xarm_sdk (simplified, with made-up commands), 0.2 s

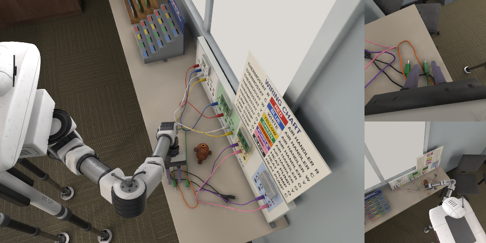R 619 -111 809, 1 -70 -72, -100 -2 0, 32. Base. Camera 609 -462 1850, 6 52 -85, 99 -12 0
arm.set_servo_cartesian([618.9, -110.7, 808.6, 179.9, -44.1, -88.9])
arm.set_gripper_position(245)
base.move(0.0, 0.0, 0.0)

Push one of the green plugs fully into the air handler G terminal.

arm.set_servo_cartesian([619.1, -109.7, 805.6, 180.0, -44.2, -89.8])
base.move(0.2, 0.1, 0.0)
